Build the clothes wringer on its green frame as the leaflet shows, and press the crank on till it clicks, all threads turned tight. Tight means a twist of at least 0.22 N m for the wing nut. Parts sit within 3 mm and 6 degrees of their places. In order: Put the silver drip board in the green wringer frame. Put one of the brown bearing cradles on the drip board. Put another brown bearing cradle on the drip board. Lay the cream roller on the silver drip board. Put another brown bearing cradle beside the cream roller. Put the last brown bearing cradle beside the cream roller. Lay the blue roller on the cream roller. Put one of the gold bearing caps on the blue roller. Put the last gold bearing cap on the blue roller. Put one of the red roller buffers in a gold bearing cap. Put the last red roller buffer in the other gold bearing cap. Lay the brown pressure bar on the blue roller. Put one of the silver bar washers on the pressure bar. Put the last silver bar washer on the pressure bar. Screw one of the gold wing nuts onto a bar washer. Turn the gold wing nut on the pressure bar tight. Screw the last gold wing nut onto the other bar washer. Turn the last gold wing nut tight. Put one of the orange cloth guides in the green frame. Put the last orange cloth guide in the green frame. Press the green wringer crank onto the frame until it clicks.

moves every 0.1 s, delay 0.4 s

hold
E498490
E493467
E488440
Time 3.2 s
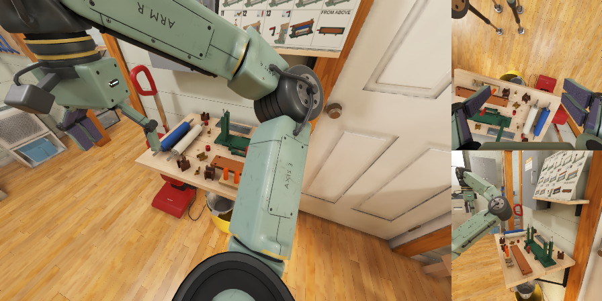C542 R455548307500600500401500512120e534531318 E506542

E485425
E487433
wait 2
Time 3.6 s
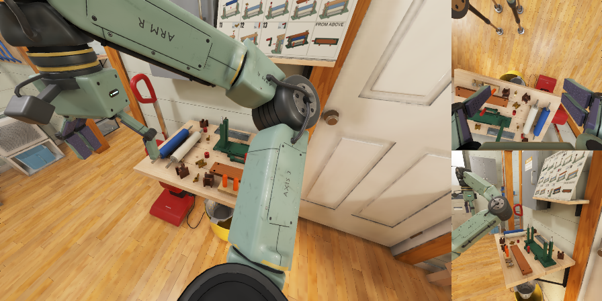C538 R454550306500600500401500510120e532532318 E505539

hold
hold
hold
hold
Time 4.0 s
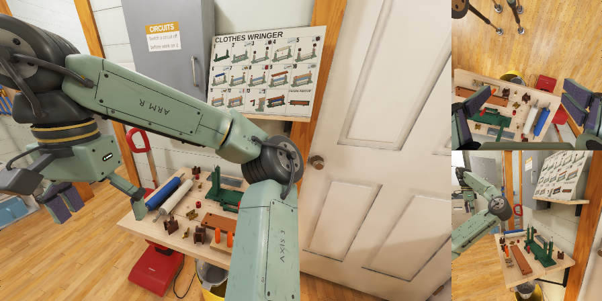C524 R450556301500600500400500505120e528538318 E502524

hold
R500499500
R500493500e500493500
R500484500e500484500
R500477500e500478500
R500475500e499477499
R500477500e499478499
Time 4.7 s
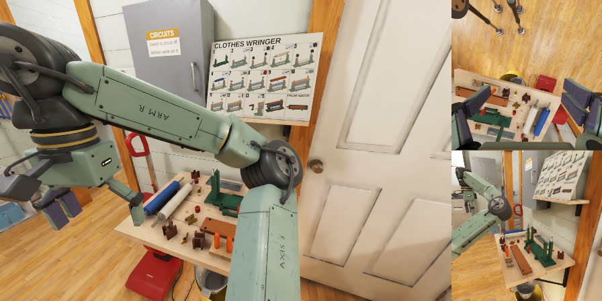C523 R450556301500600500400500505120e527538318 E502523

R500483500e500481501
R500490500e501487501
Re501495501
hold
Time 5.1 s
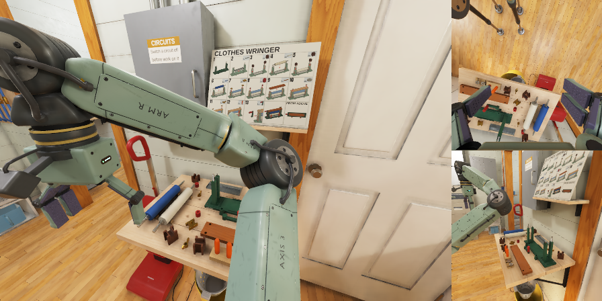C523 R450555301500600500400500505120e527538317 E502523

hold
hold
hold
B500502498
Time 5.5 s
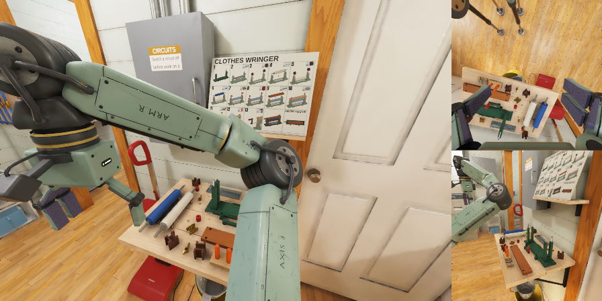C523 R450556301500600500400500505120e527539318 E502523

B501506494
B502511488
B502516483
B503521477
B503525473
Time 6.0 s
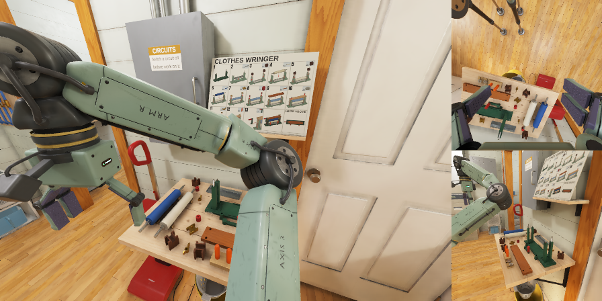C523 R450556301500600500400500505120e527539318 E502523

B504529468
B505533464
B506537459
B507540458
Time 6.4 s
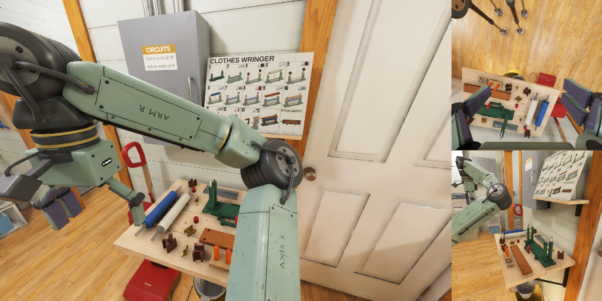C523 R450556301500600500400500505120e527539318 E502523

B507542455
B507543453
B507542453
B507543453
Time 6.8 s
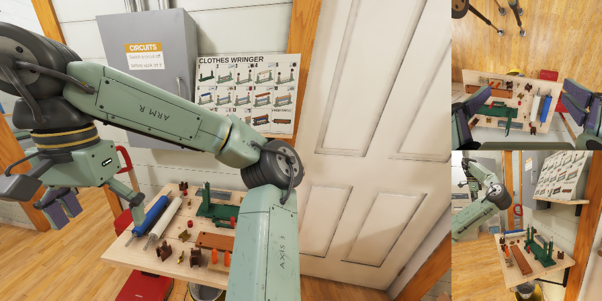C523 R450556301500600500400500505120e527539318 E502523

B507544452
B507542455
B507540456
B506538458
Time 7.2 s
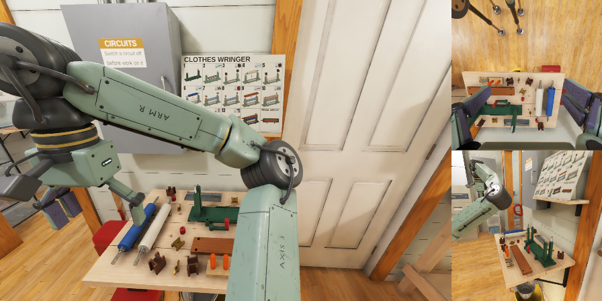C523 R450556301500600500400500505120e527539318 E502523

B505536461
B505532466
B504528470
B504523475
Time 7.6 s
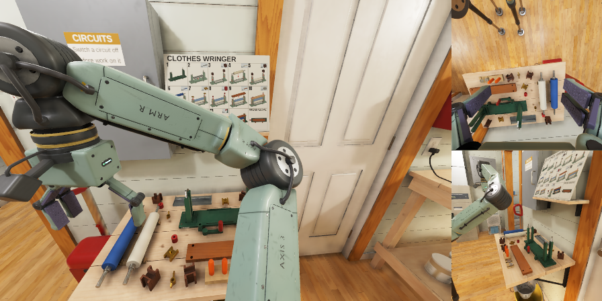C523 R450556301500600500400500505120e527539318 E502523

B503519479
B502513485
B501508491
hold
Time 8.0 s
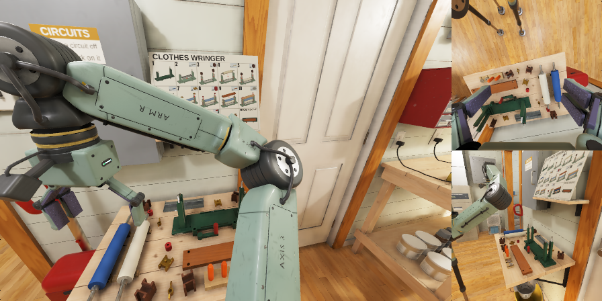C523 R450556301500600500400500505120e528539318 E502523

hold
hold
hold
hold
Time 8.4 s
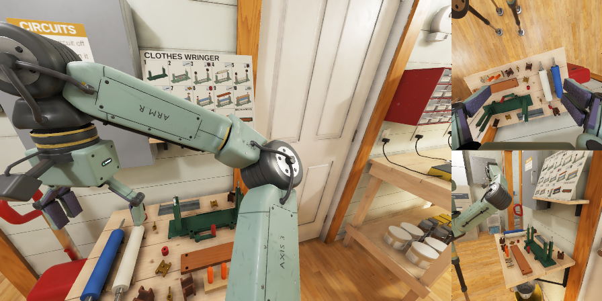C523 R450556301500600500400500505120e527539318 E502523

E502501
E517518
E541545
E564570
E571578
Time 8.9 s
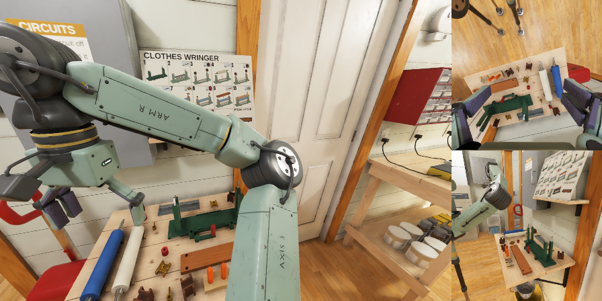C523 R450556301500600500400500505120e527539318 E502523

E557562
hold
hold
hold
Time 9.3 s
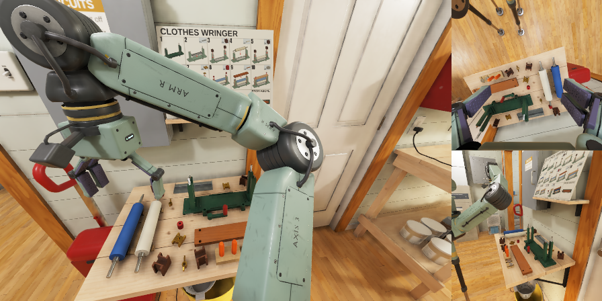C529 R457554306500600500401500514120e536536316 E508529

hold
hold
hold
R500501501501500500460
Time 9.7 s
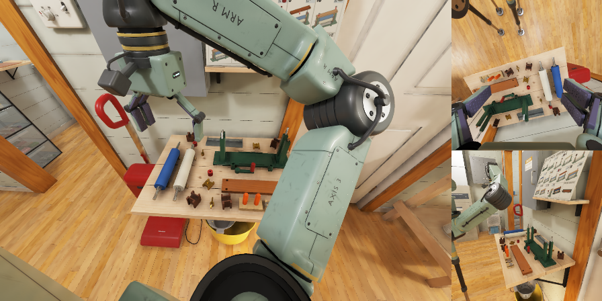C543 R477548317500600500407500537120e555531308 E521543

R498507508506503502460
R495514515512505504460
R488520520517508507460
R481523523520510509460
R477523525521511510460
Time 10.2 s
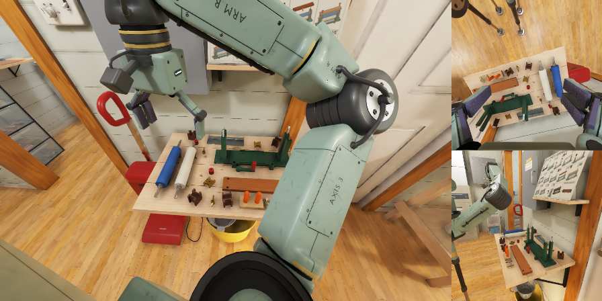C543 R477549318500600502407499538119e556531308 E521543

R475523527521511511460e502510506
R476523531520512513460e499517513
R479522534518513514460e498525518
R485521537515513514460e499529518
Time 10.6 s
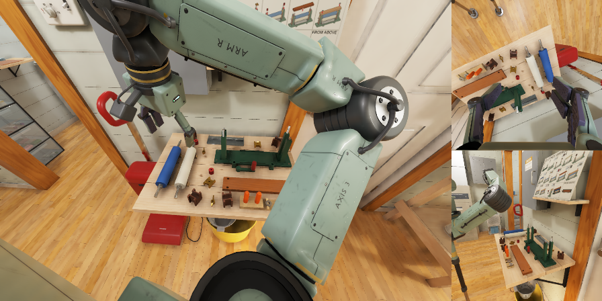C543 R471557327492596527414480546087e560533306 E521543

R490521539513512514460e503528513
R496520541510511513500e507524507
R502519542507511512500
R507519542504510511500
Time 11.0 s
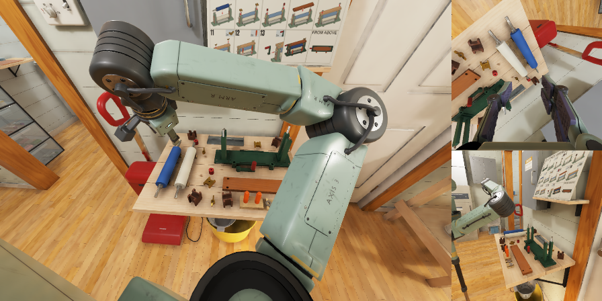C543 R462567340484583554429452552051e559539310 E521543

R510519540501509510500
R513520539498509509500e512518498
R516521539496509509500e511517497
R518521538495509507500
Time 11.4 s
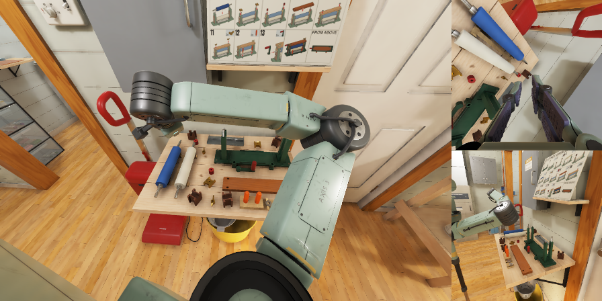C543 R461574356481573566445436554019e562549314 E521543

R519521536494508506500
R521522534492508505500
R521523532490508505500
R522525532489509504500
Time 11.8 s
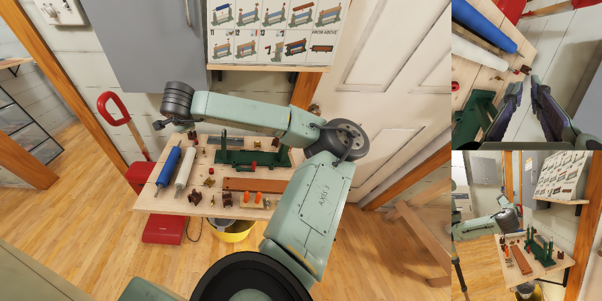C543 R467583374480571567464431563015e566557314 E521543

R522525529488509503500
R524527528487509502500
R524527527486509501500
R525529526484509500500
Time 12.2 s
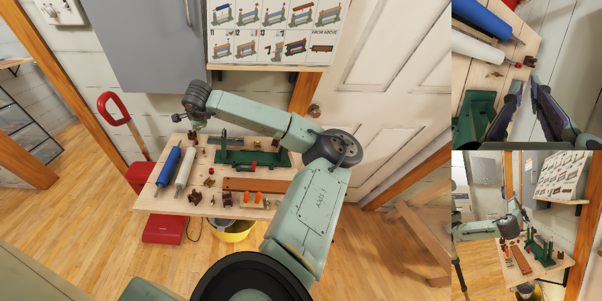C543 R475592387481577561476436573015e568564315 E521543

R524529523483509499500
R526529522482510497500
R525526519482510497500
R522520515484508497500
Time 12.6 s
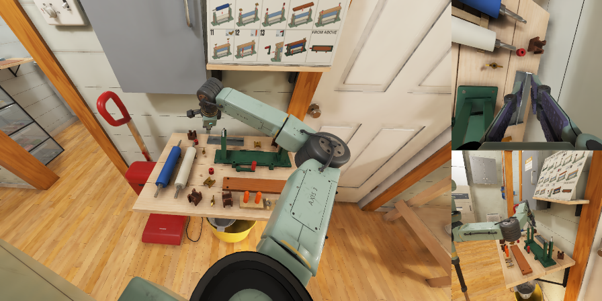C543 R486604400486588545489454588015e565569317 E521543

R519514511486506496500
R517507508488505496500
R515503506490505497500
R512500505493504497500
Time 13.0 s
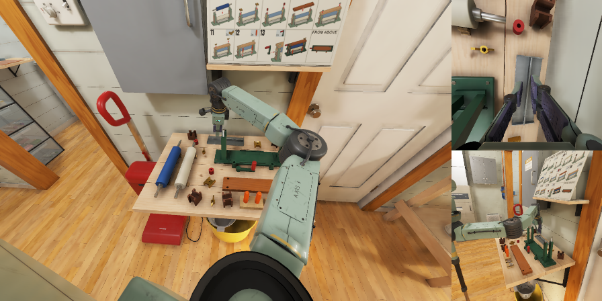C543 R497616408493598521502479598015e556571324 E521543

R508499503496503498500
R505498502497501499500
R504499501498501499500
hold
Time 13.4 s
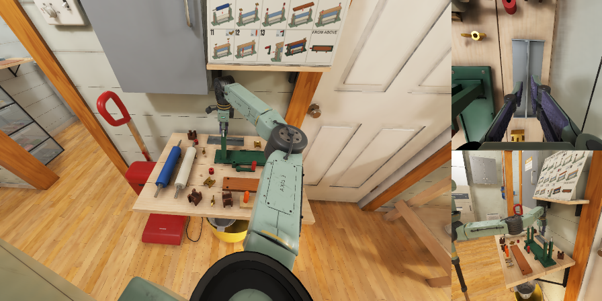C543 R504619412498600504508496600015e546571329 E521543

hold
hold
R501508500
R503516499501500500500
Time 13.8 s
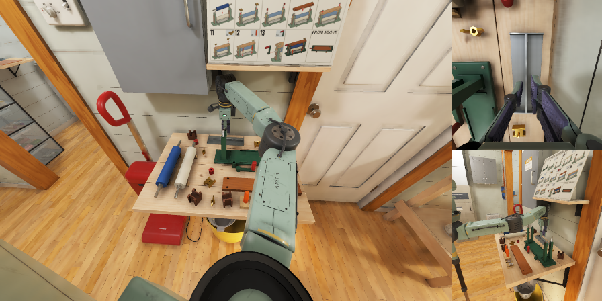C543 R506619412500600499511501599015e542570330 E521543

R503521499
R502519500
R500515500
R500510500
R500506500
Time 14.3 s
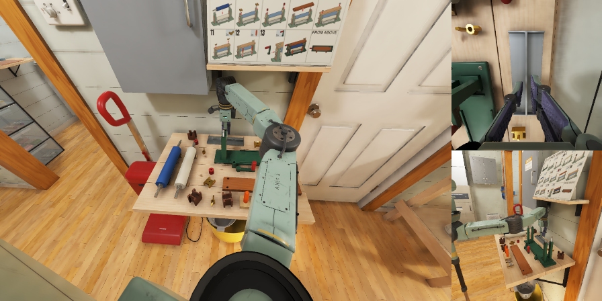C543 R506621412500600500511500599015e543572330 E521543

hold
R500502500
R500501500500500500485
hold
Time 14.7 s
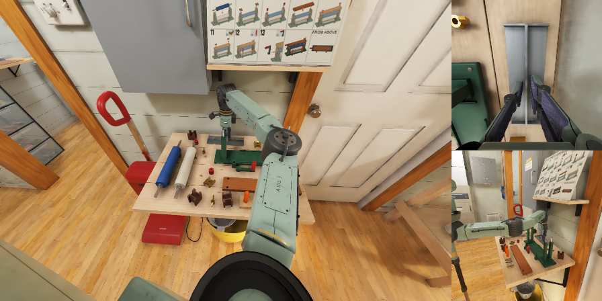C543 R507629412500600500511500599015e544575330 E521543

hold
hold
hold
hold
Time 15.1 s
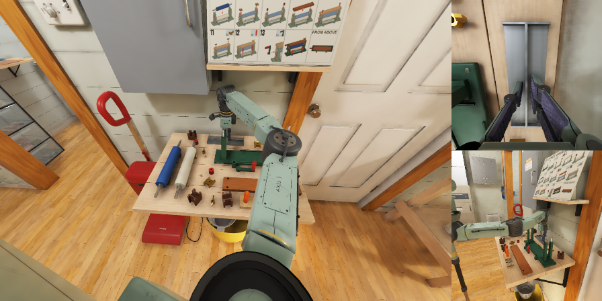C543 R507630412500600500511500599015e545575330 E521543

hold
hold
R501489500
R506478498499499499500
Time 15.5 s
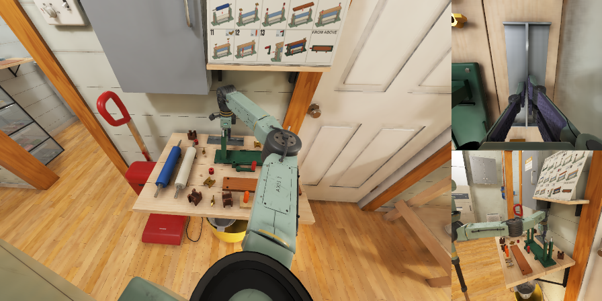C543 R507630412500600500511500599004e544575330 E521543

R521469493498499497500
R537469488497500495500
R550476482496500496500e528489485
R554484475496500496500e537494479
